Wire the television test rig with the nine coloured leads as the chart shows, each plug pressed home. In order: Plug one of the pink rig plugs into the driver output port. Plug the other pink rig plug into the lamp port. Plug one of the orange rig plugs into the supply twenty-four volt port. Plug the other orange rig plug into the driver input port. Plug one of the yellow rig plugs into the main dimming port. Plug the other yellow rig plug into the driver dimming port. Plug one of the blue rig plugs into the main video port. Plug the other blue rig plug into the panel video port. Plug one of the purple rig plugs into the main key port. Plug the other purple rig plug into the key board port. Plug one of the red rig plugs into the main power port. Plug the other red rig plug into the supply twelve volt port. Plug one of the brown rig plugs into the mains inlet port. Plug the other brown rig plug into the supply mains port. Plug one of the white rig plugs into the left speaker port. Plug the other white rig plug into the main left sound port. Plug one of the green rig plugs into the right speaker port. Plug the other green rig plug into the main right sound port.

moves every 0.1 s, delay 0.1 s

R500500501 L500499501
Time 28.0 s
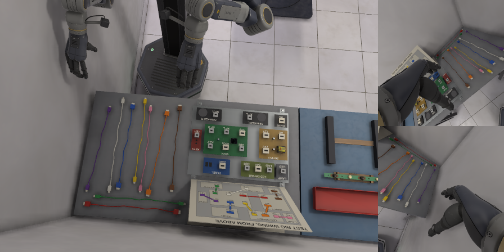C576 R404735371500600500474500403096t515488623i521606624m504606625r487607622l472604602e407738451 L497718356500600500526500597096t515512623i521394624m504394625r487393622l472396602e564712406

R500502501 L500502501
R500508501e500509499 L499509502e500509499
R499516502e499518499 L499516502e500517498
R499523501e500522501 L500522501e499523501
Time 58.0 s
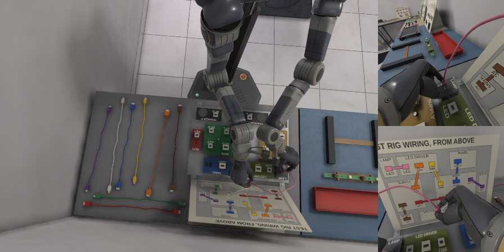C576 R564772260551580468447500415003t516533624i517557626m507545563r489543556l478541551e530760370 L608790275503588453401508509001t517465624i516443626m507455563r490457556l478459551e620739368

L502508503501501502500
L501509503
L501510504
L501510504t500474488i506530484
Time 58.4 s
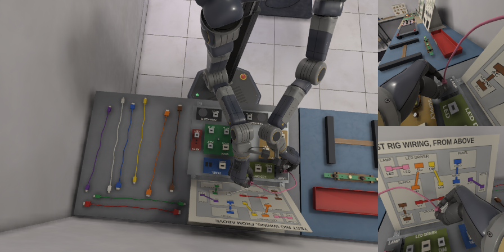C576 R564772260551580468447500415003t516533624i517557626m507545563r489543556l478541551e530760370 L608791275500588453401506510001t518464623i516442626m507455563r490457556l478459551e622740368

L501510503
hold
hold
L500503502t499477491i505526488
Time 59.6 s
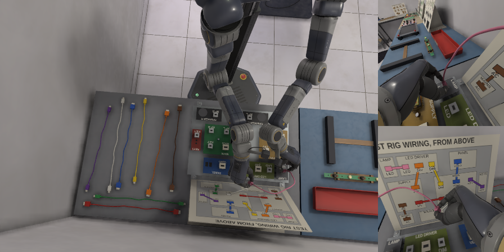C576 R564772260551580468447500415003t518533624i517557626m507545563r489543556l478541551e530760370 L608787276500589455401505510010t518471624i515437626m507455564r490458557l478459551e623739368

R501499502500501501500 L502455502500508500500t498501500m500500505r500500504
R504498503500503501500 L504454503501511500500t499500500m499499504r500500503l500500502e518498499
R509495505499506500500 L506457504501513500500m499500502r500500502l500500502e521499501
R514493509499511500500 L516467511501515501500m500500502r500500502e525506511
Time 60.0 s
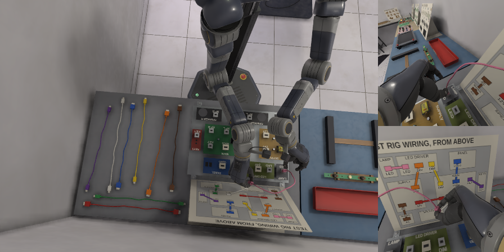C576 R564772260550580467445500416003t517533624i517557626m507545563r489543556l478541551e530760370 L609769276495589456403505522017t515475624i515430626m507456571r490459562l479461556e629739368

R518491512498516501500 L526479519501515501500m500500502r500500502l500500502e529514523
R522489513497518501500t500510498i501488496 L535487525500515501500m500500502r500500502e530518533
R522489513497518500500t501512497i502486495 L540492529500515500500m500500502
R522490513498518500500t501515496i502484494 L541495531501515500500l501500501
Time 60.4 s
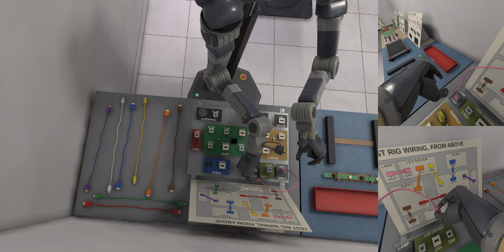C576 R571768264541579455428497430003t517533624i516557626m507545563r489543556l478541551e532760369 L619758283484590459410504543017t515476624i515430626m506456573r490460565l478461559e641744378

R521490512498519500500t501517494i503482493 L541496530501516501500
R521490511498519500500t501519493i503480492 L541495529501516501500
R522490512498518500500t501520493i504478491 L540495530501515500500e509509535
R521490512498518500500t501517494i503481492 L540495530501515500500
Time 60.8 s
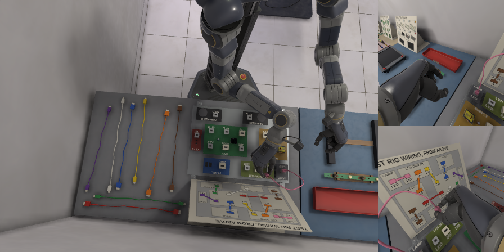C576 R580764269526577442412495454002t517534624i516557626m507545563r489543556l478541551e540757363 L637756297474590465423502564017t515476624i515430626m506456574r490460566l479461560e647752397

R521490511498518501500t501519493i504479491 L541495530501516500500
R520492511498518501500t501517494i503481493 L540495529501515500500
R519497510498518500500t500511497i502487496 L536496527501514500500
R514511508498517500500t500509497i502489496 L527496521501511500500
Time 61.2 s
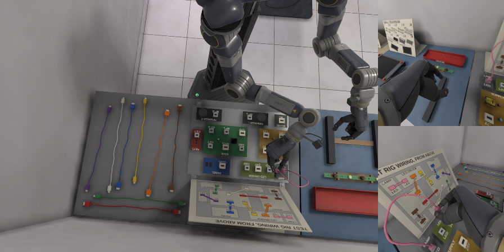C576 R589760274508575434402493480002t517534624i516557626m507545563r489543556l478541551e554751356 L654754311466590473439501580017t515476624i515430626m506456574r490460566l479461560e649754409

R508526505498516500500 L518497514501507500500
R503537502499514500500t500510497i502488496 L508498507501504500500
R500542500499511499500
R499540500500506499500t500513496i502487495
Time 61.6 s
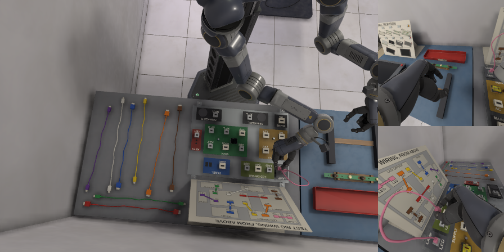C576 R593769276490573432400492505003t516533624i516557626m507545563r489543556l478541551e563745354 L663753318463590478450500586017t515476624i515430626m506456574r490460566l479461560e652754412

R499533501500502500500t501515495i503484494
R499523502t501517494i503483493
R499515501t501515495i502485494
R499507501t501513496i502487495
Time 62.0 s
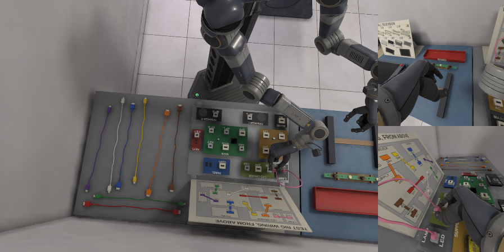C576 R593784276486572432401492511003t516533624i516556626m507545563r489543556l478541551e566743353 L663753318463590479450500587017t515476624i515430626m506456574r490460566l479461560e652753412

Rt501510497i502490497
hold
hold
hold
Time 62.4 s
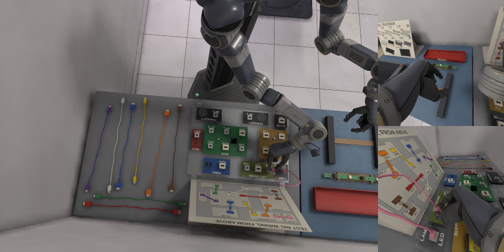C576 R593786276487572432401492511003t516533624i516557626m507545563r489543556l478541551e566743353 L663753318463590479450500586017t515476624i515430626m506456574r490460566l479461560e652753412

R498500500
L498500500
R498499500 L497500500
hold
hold
